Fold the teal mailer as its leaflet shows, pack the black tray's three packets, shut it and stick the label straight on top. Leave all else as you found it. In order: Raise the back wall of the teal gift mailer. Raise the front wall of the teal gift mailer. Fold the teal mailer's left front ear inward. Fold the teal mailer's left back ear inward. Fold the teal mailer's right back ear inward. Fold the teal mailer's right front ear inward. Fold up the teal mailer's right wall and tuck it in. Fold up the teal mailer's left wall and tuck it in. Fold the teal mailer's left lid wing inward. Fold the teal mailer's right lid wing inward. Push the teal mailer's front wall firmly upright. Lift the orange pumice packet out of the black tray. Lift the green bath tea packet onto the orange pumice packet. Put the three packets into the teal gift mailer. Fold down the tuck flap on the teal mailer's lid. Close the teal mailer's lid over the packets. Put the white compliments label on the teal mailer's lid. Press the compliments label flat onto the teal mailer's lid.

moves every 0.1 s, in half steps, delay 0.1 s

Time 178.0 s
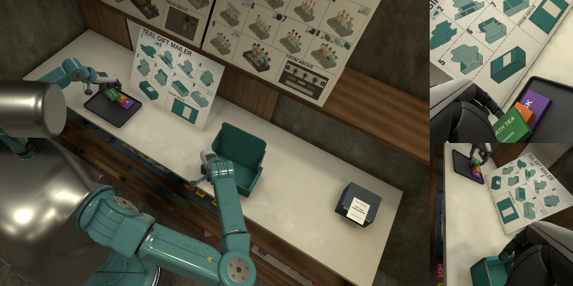C558 R504752380499600503478496598033t515514625i515580625m506543574e519699284 L401770480500600500426500433025t515480624i515426625m506455563e324735424

L513504506500466500500
L510510503500474500500
L506520503500486500500
L502522502
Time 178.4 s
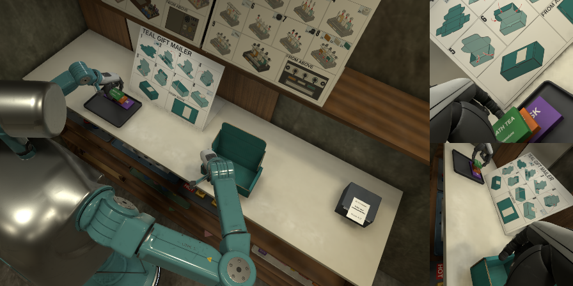C558 R504752380499600503478496598033t515514625i515580625m506543574e519699284 L404771481500600500444500417025t515480624i515426625m506455563e330738422

L500514500
L500504500502500500500
hold
hold
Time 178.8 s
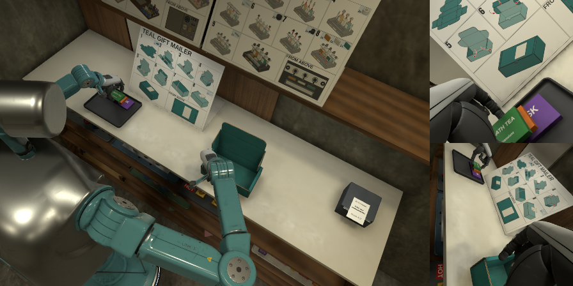C558 R504752380499600503478496598033t515514625i515580625m506543574e519699284 L404774482500600500446500416025t515480624i515426625m506455563e331739421

Lt501492498i500507499
Lt500497500i500502500
Lt500501500i500499500
Lt500502500
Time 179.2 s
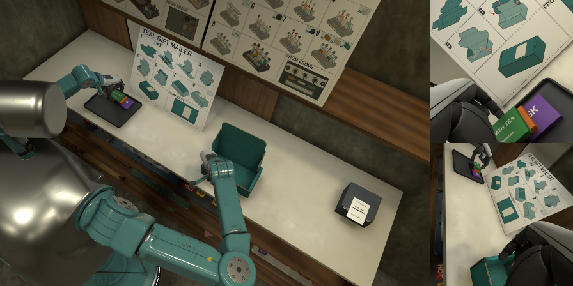C558 R504752380499600503478496598033t515514625i515580625m506543574e519699284 L404774482500600500446500416026t515481624i515425625m506455563e331739421

Lt500502500i500498500
Lt500502500i500498500
Lt500506500i500494500m500500502
Lt500508500i500493500m500501505
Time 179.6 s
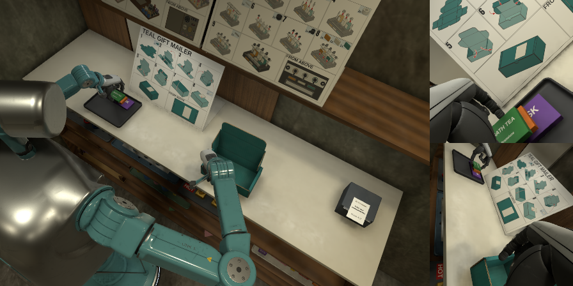C558 R504752380499600503478496598033t515514625i515580625m506543574e519699284 L404774482500600500446500416030t515483624i515423625m506455563e331739421

Lm500502507
Lm500501508
Lm500500506
hold
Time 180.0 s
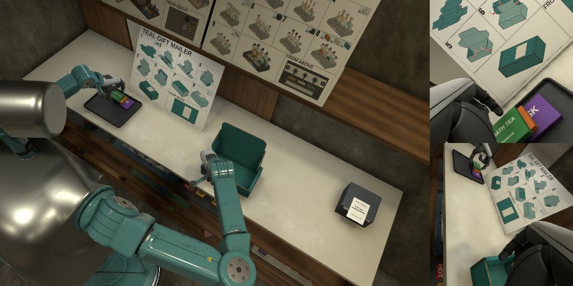C558 R504752380499600503478496598033t515514625i515580625m506543574e519699284 L404774482500600500446500416039t515491624i515416625m506457571e331739421

Lm500500502
hold
Lm500500501
L498502498
hold
L498504496
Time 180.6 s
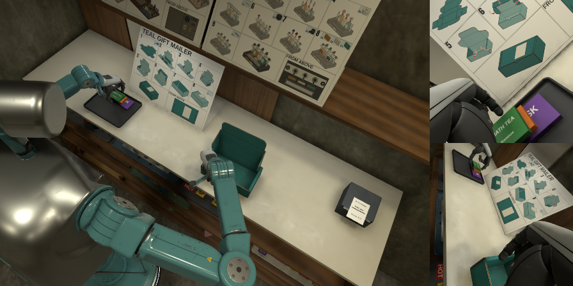C558 R504752380499600503478496598033t515514625i515580625m506543574e519699284 L404774481500600500446500416040t515491624i515416625m506456574e331739421

L498506496
hold
L498502500
hold
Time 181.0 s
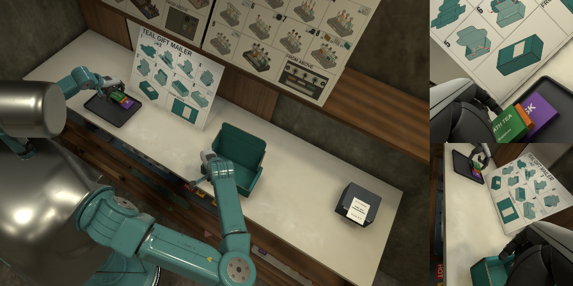C558 R504752380499600503478496598033t515514625i515580625m506543574e519699284 L403775481500600501446501416040t515491624i515416625m506456574e330740420

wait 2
L502508502
L504516504
L502518502
L500512500
